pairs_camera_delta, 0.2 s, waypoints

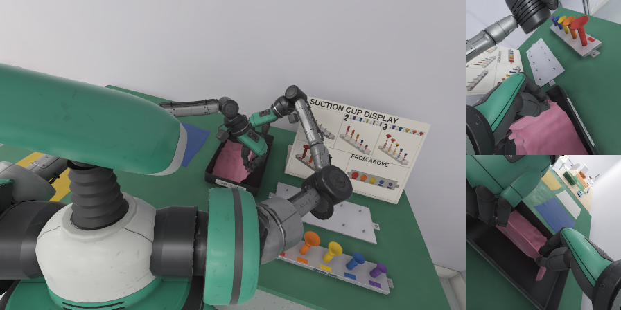R 84 -54 859, -12 74 67, -99 -11 -6, 0, tips 16 35 126, 21 51 126, 3 50 127, -13 47 122, -28 49 109. L 59 42 745, -11 73 68, -95 -27 13, 0, tips 14 -36 125, 20 -50 126, 4 -49 127, -12 -47 122, -28 -49 109. Base. Camera 619, 11 -74 -67

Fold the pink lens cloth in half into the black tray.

R: position x=+1 y=-3 z=+3 rotation rx=+0.0 ry=+0.1 rz=+0.0 grip=+1 thumb thumb_x=-1 thumb_y=+8 thumb_z=-2 index index_x=-1 index_y=-4 index_z=-1 middle middle_x=+1 middle_y=-4 middle_z=-2 ring ring_x=+0 ring_y=+0 ring_z=+0 little little_x=+0 little_y=+1 little_z=+0 | L: position x=+0 y=+0 z=+0 thumb thumb_x=+3 thumb_y=-22 thumb_z=-8 index index_x=-1 index_y=+11 index_z=-4 middle middle_x=+1 middle_y=+7 middle_z=-4 ring ring_x=+0 ring_y=+0 ring_z=+0 | base forward=+0 left=+0 turn_left=+0.0
